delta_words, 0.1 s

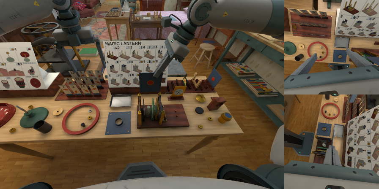R 68 307 389, -42 91 -1, -3 0 100, 2. L -258 299 431, 0 100 0, 97 0 25, 128. Base. Camera 608, 0 76 65, 100 0 0

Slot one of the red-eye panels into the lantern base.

R right 1 down 7 tipaway 0 close 2 L right 0 B500500500
